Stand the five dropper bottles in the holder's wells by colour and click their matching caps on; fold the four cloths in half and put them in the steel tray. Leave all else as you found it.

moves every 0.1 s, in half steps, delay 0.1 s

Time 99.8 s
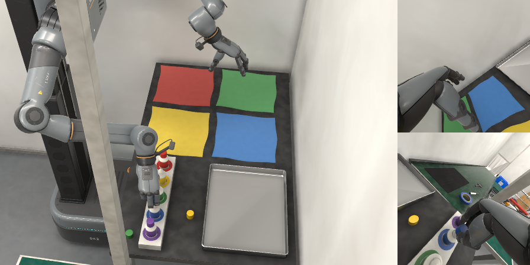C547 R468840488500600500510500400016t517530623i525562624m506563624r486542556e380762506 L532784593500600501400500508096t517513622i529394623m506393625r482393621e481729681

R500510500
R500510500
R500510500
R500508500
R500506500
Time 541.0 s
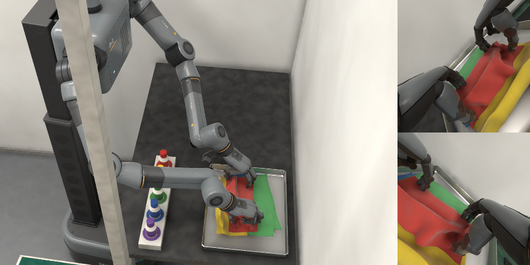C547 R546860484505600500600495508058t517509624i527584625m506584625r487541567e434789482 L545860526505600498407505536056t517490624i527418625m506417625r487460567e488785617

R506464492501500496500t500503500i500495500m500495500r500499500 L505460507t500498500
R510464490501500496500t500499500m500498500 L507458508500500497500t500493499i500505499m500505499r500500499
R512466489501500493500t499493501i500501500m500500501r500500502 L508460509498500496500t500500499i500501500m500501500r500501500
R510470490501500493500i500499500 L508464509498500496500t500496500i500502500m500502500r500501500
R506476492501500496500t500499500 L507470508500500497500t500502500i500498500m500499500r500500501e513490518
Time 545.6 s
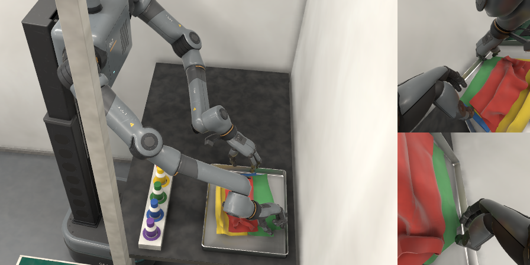C547 R573865478540587470576487564027t517525624i525568624m506569625r487540567e465777495 L548843530509599496407510536050t517486623i527420625m506420624r487460567e493782626

hold
R501500498
R501502498
R500504500
R499506502
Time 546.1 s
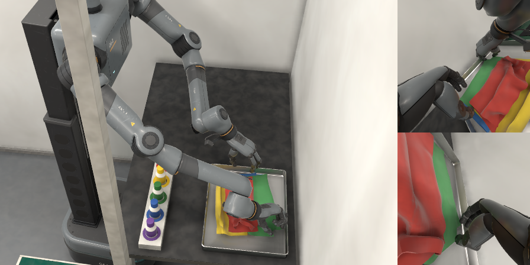C547 R573865477540587470576487564027t517525624i525568624m506569625r487540567e466776497 L548843530510599496407510536050t517486623i527420625m506420624r487460567e493782626

R499506502
R498504499
R500506500
R500506500
hold
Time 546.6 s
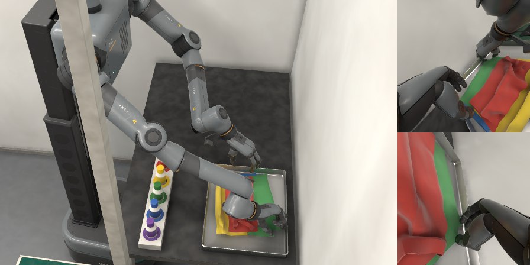C547 R573866478540586469576487563027t516525624i525568624m506569625r487540567e469775501 L548843530510599496407511536050t517486623i527420625m506420624r487460567e493782626

hold
hold
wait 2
R498506499500502503500t502499500
R497504500499502504500
hold
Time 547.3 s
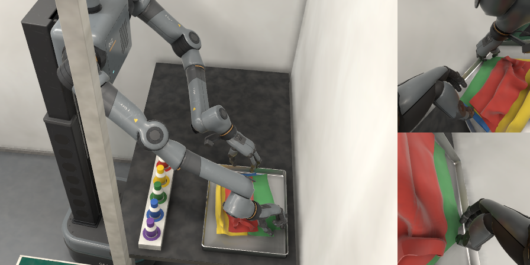C547 R573866478538587469577489563026t516525623i525568624m506569625r487540567e471774502 L548843530510599496407510536050t517486623i527420625m506420624r487460567e493782626

R499504502
R498506499
hold
hold
Rt503499501
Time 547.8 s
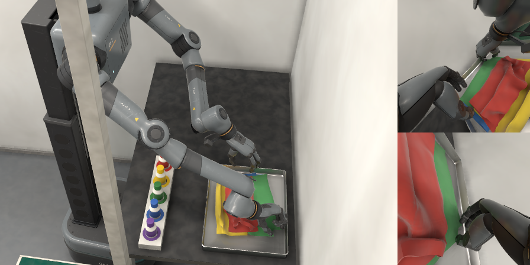C547 R573866478538587468577489563027t516525623i525568624m506568625r487540567e471774502 L548843530510599496407511536050t517486623i527420625m506420624r487460567e493782626

hold
hold
R497506500500502500500
R494506501498502503500
R493506502499502504500
hold
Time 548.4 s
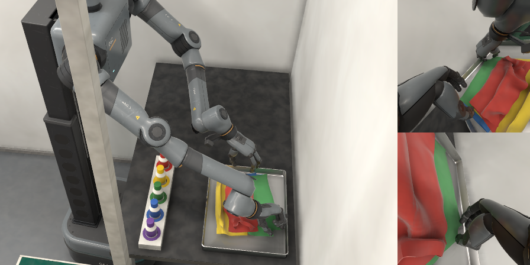C547 R573866478536587467578491562026t517526624i525568624m506569625r487540567e472772504 L548843530510599496407510536050t517486623i527420625m506420624r487460567e493781626

Rt503498500
Rt503497500
R497506500500500500500
hold
hold
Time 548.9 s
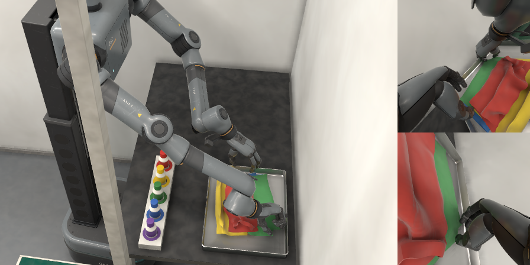C547 R573866478536587467578491562027t517525623i525568624m506569625r487540567e473772505 L548843530510599496407510536050t517486623i527420625m506420624r487460567e493781626

Rt501501501i500498501m500497500
Rt500504500i500496500m500495500
Ri500495500m500495500
R497506498501500498500t500506500i499494500m500495500
R497506498501498498500
Rt500501500i500498500m500499500
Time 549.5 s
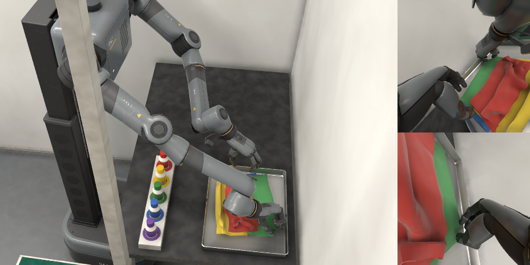C547 R573866478538587468577490563016t517530624i525564625m506562625r487540567e472772504 L548843530510599496407510536050t517486623i527420625m506420624r487460567e493781626

R495508496500500500500t500507498i499494498m500495498r500500499
Rt501510497i499492498m500494498r500500497
R495506496
Rt500504499r500500497
Rt500500501i500498499r500500497
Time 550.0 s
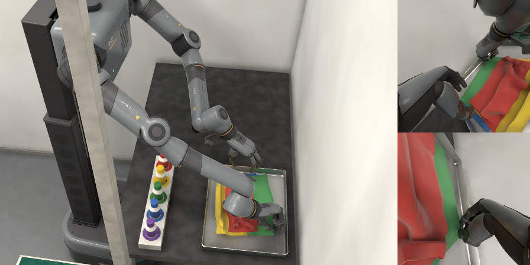C547 R573866478538587468577489563001t518540621i525558624m506556623r487540564e472773503 L548843530510599496407510536050t517486623i527420625m506420624r487460567e493781626

Rt499497501i500499500m500501501r500500497
Rt500497501r500500497
Rt500497501r500501498
Rr500501500
R502498497500500500500t500498501r500501502e495502493
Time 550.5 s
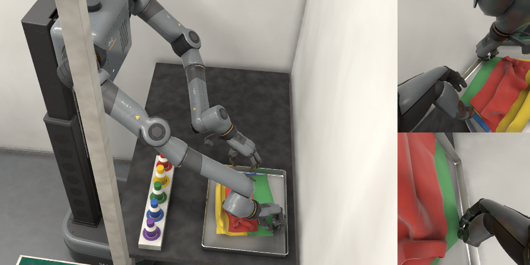C547 R573866478538587468577489563005t517536623i525558624m506557624r487541560e472773503 L548843530510599496407510536050t517486623i527420625m506420624r487460567e493781626

R502494491r500500503e478512473
R497492495t500498501i500502501m500503501r500499506e464516456
R493488499t500497501i500504501m500505501e463512453
R493486505t500498500m500504501e471504459
R496492505i500502500e485502478
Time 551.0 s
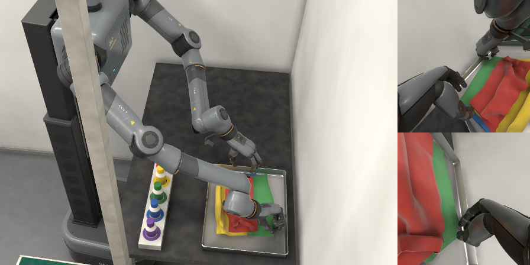C547 R572863477538587468577489563011t517533624i525561625m506561625r487540566e464775494 L548843529510599496407510536050t517486623i527420625m506420624r487460567e493781626

Re495502493
hold
hold
hold
R498492499
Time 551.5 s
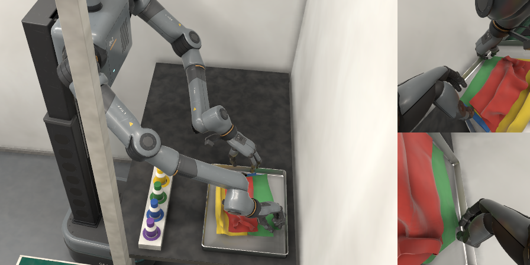C547 R572863478538587468577489563012t517532623i525561625m506561625r487540567e463775493 L548843530509599496407510536050t517486623i527420625m506420624r487460567e493781626

R494484501
R490476500
R486470502
R479464504504502501500
R473464504508506503500
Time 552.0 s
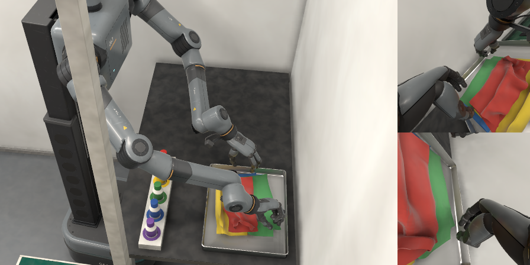C547 R569856478537587469578489562012t517532623i525561625m506561625r487540567e455775483 L548843530509599496407510536050t517486623i527420625m506420624r487460567e493781626

R469466501511514506500
R466472501517520508500
R463478501519522508500
R462480500520524511500
R462482500520524511500
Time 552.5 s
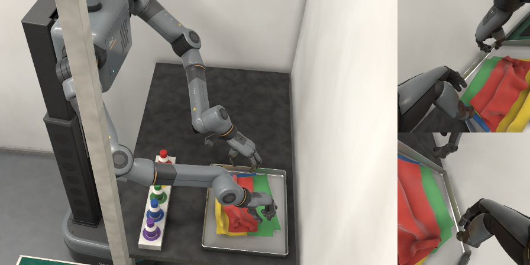C547 R560850479527593476587487548012t517532623i525561625m506561625r487540567e444778478 L548843530509599496407510536050t517486623i527420625m506420624r487460567e493781626

R462480500520522511500
R460480502520522511500
R463480501518522509500
R468486502517518508500
R472486500515516507500
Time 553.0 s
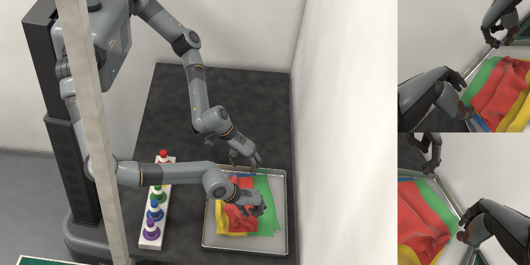C547 R549844480514599490596489524012t517532623i525561625m506561625r487540567e432780474 L548843530509599496407510536050t517486623i527420625m506420624r487460567e493781626

R474488500512514507500
R479490501511512506500
R482492501509510505500e487494490
R486492499508508503500
R490496500505506504500
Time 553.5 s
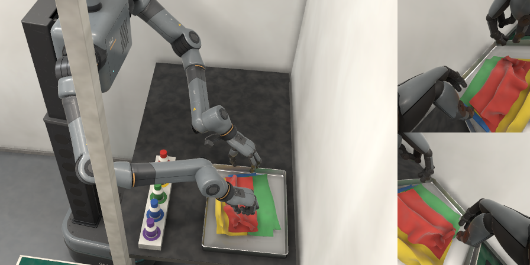C547 R543841480509600498599492513012t517532623i525561625m506561625r487540567e428779473 L548843530509599496407510536050t517486623i527420625m506420624r487460567e493781626

R493498502505504504500
R496498502
hold
hold
R498496503t500497500i500503500m500503500 L496496505t500503500i500497500m500497500
R492490507t500492500i501508500m500508500 L493490512t500508500i501492500m500492500
